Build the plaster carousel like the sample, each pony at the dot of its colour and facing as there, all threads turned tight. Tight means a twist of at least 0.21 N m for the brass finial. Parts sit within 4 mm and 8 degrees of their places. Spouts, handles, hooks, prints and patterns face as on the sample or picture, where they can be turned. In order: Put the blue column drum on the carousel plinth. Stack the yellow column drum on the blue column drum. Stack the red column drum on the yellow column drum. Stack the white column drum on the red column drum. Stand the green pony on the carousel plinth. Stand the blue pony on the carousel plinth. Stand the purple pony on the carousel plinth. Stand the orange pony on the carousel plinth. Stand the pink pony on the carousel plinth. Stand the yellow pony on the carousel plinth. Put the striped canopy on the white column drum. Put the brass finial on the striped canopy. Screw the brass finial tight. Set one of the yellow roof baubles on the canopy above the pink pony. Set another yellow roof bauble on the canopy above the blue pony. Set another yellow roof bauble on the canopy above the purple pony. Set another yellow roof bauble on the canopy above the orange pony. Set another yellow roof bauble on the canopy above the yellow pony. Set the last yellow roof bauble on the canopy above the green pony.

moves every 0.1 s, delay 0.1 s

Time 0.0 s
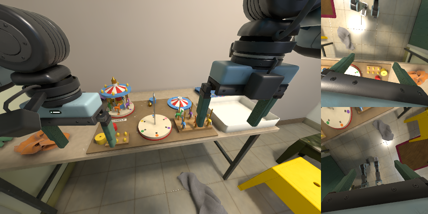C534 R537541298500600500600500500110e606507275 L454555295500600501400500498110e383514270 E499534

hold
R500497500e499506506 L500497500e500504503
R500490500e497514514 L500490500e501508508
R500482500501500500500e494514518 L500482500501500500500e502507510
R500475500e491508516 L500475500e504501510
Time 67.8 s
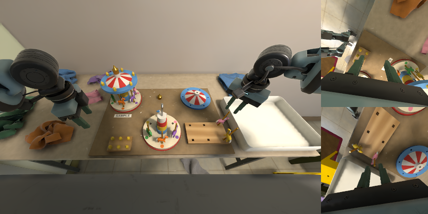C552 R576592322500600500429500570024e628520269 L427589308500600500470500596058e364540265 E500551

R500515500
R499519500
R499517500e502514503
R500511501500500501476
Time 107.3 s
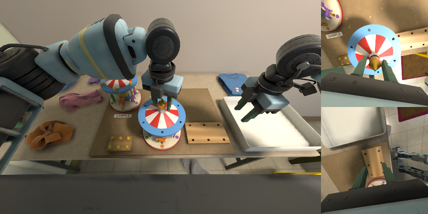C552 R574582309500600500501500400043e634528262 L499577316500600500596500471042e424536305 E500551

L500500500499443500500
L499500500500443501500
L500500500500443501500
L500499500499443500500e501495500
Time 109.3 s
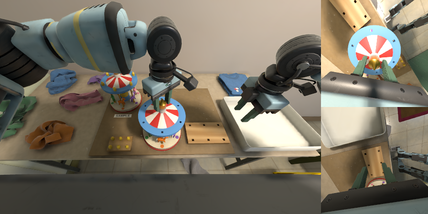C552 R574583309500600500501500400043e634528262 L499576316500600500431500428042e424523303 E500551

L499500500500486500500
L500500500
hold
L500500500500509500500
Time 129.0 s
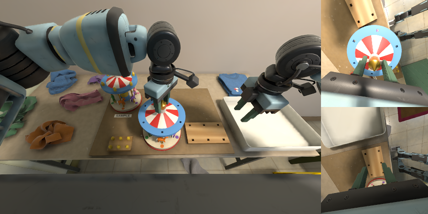C552 R574583309500600500501500400043e634528262 L499578316500600500448500415042e424525303 E500551

hold
hold
L500501500500508500500
L500501500500522500500
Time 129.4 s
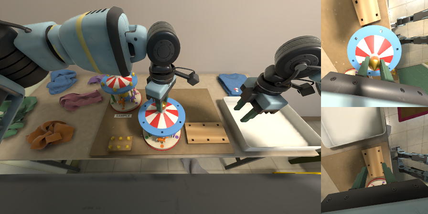C552 R574583309500600500501500400043e634528262 L499578316500600500454500411029e423524303 E500551

L500501500500537500500
L500501500500548500500
L500501500500554500500
L500501500500556499500e499505501
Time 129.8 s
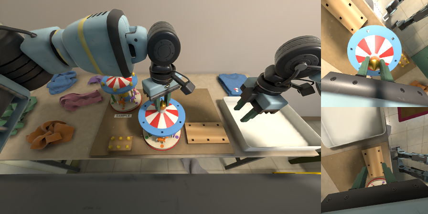C552 R574583309500600500501500400043e634528262 L499578316500600500417500444029e424527304 E500551

L500501500501556499500
L500501500501556499500
L500501500500556499500
L500501500500555499500e500506501
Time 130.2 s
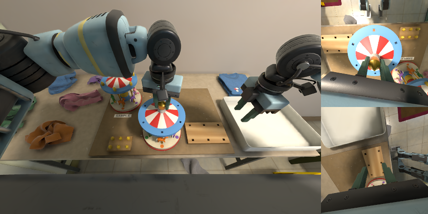C552 R574582309500600500501500400043e634528262 L499578316499600500406499534029e424529304 E500551

L500501500500555499500
L500501500500556499500
L500501500500556498500e498505500
L500501500500556498500
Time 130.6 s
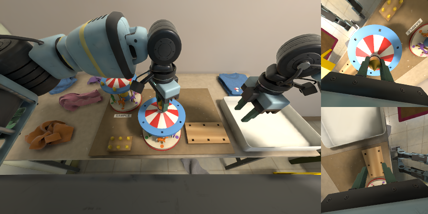C552 R574582309500600500501500400043e634528262 L499577316499600500461499592029e424532304 E500551

L500501500500556499500
L500501500500555499500
L500501500500555499500e499502500
L500501500500556500500
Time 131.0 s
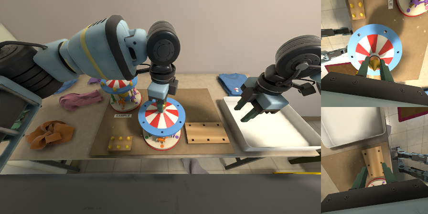C552 R574583309500600500501500400043e634528262 L499578316500600500532500595029e424534305 E500551

L500501500500556500500
L500502500501556499500
L500502500501556499500
L500502500501556499500e498501500
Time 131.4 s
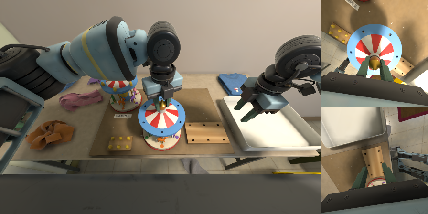C552 R574583309500600500501500400043e634528262 L499578316500600500595500531029e424536305 E500551

L500502500501556499500
L500502500500556499500
L500502500500552499500
L500502500500545499500
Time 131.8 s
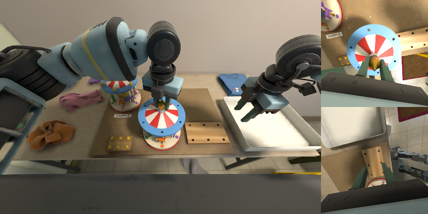C552 R574583309500600500501500400043e634528262 L499578316499600500588500452029e425537305 E500551

L500502500500535499500
L500502500500526500500
L500502500500517499500e498499500
L500502500499510499500
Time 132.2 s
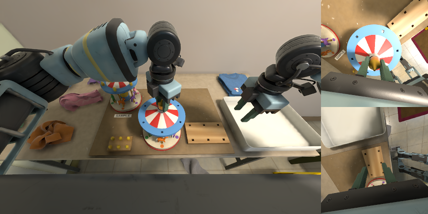C552 R574583309500600500501500400043e634528262 L499578316499600501558501418030e425538305 E500551

hold
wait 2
L500502500499501500500
hold
hold
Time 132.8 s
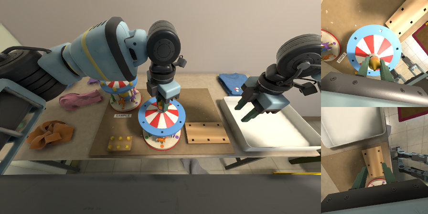C552 R574582309500600500501500400043e634528262 L499578316500600501553501415029e425537305 E500551

L500502500499500500513
hold
hold
L500500500500500499500
hold
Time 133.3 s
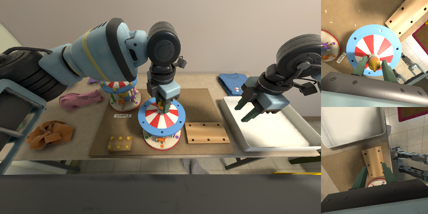C552 R574582309500600500501500400043e634528261 L499578316500600500553500415042e425537305 E500551

hold
L500500500
hold
hold
L500500500500486500500
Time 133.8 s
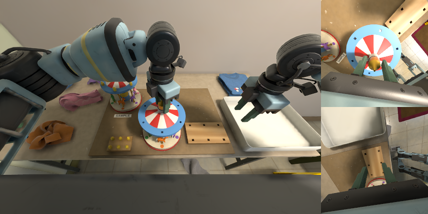C552 R574582309500600500501500400043e634528262 L499578315500600500552500415042e424537305 E500551

L500500500500471501500
L500500500499459501500
L500499500499453500500
L500499500500456500500e498495499
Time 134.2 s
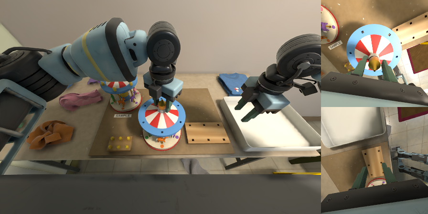C552 R574582309500600500501500400043e634528262 L499578315500600500585500447042e425537305 E500551

L500500500500464501474
L500500500500479500500
hold
hold
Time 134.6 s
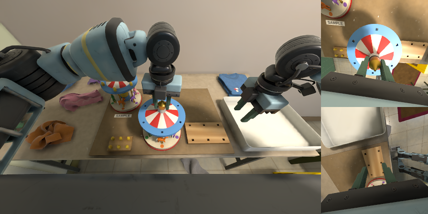C552 R574583309500600500501500400043e634528262 L499578316500600500599500488031e424537305 E500551

L500500500500502500500
L500500500500512500500
L500500500500524500500
L500501499500535499500
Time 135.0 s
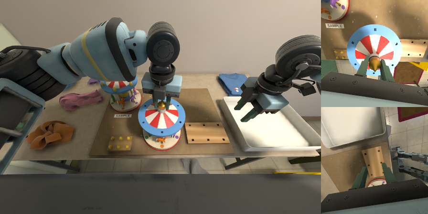C552 R574583309500600500501500400043e634528262 L499578316500600500597500477032e424537305 E500551

L500501498500541499500
L499502496499538499500e499501500
L498503496499531500500
L497502499499525499500
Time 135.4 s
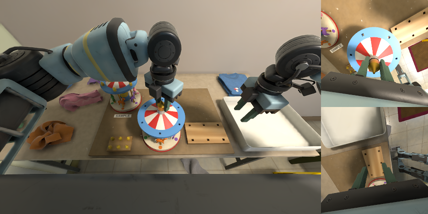C552 R574583309500600500501500400043e634528262 L499578316499600501572501431030e425537305 E500551

L497502501499520499500
L496502500499513500500
L496502501499506500500
hold
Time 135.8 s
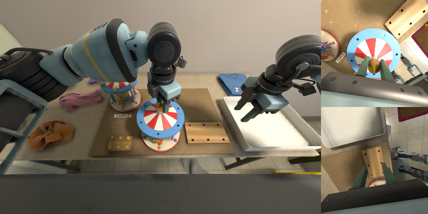C552 R574583309500600500501500400043e634528262 L500578315500600501554501416031e425538305 E500551

hold
hold
hold
hold
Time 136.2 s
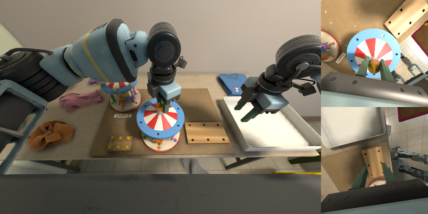C552 R574583309500600500501500400043e634528262 L500578315500600501553500415031e425538305 E500551

hold
L496502502
hold
hold
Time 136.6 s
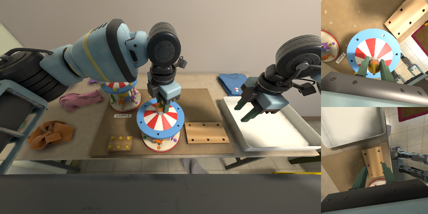C552 R574583309500600500501500400043e634528262 L500578315500600501553500415031e425538305 E500551

hold
hold
hold
hold
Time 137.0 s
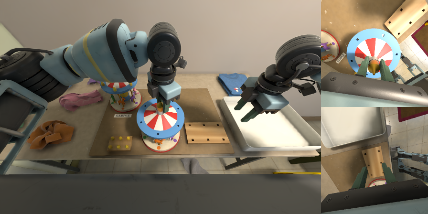C552 R574583309500600500501500400043e634528262 L500578315500600501553500415031e425538305 E500551

hold
hold
hold
hold
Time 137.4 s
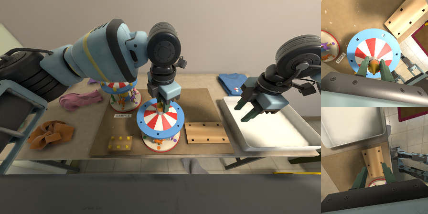C552 R574583309500600500501500400043e634528262 L500578315500600501553500415031e425538305 E500551

hold
hold
hold
hold
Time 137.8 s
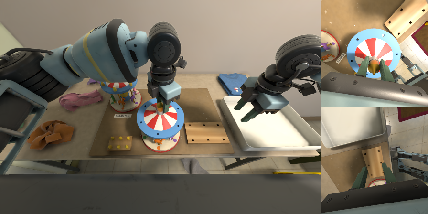C552 R574583309500600500501500400043e634528262 L500578315500600501553500415031e425538305 E500551

hold
hold
hold
hold
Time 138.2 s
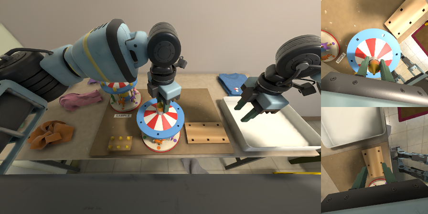C552 R574583309500600500501500400043e634528262 L500578315500600501553500415031e425538305 E500551

hold
hold
hold
hold
hold
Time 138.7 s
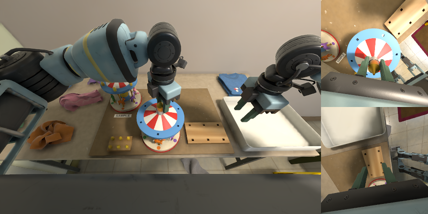C552 R574583309500600500501500400043e634528262 L500578315500600501553500415031e425538305 E500551

hold
hold
L496502502499501500511
hold
hold
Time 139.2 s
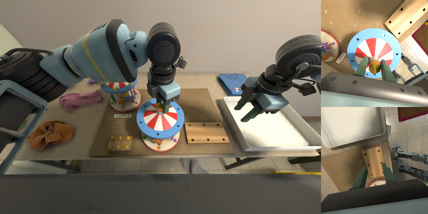C552 R574583309500600500501500400043e634528262 L499579316500600500553500415042e425538305 E500551

hold
hold
hold
hold
L500494500
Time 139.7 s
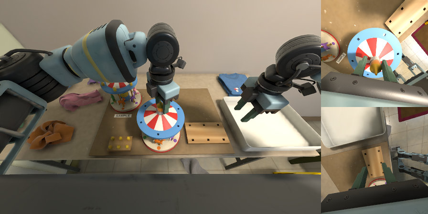C552 R574583309500600500501500400043e634528262 L499579316500600500552500415042e424538305 E500551

L501486499
L501478498
L500474497e500477498
L493479494500498500500
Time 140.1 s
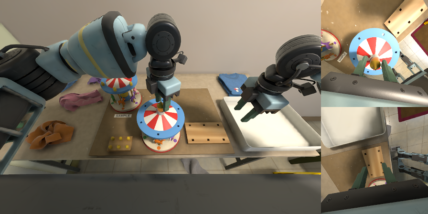C552 R574583309500600500501500400043e634528262 L499573315500600500552500415042e425536305 E500551

L483489490500496500497
L469503483500493500500
L458514478500490501494
L452526477500488501500
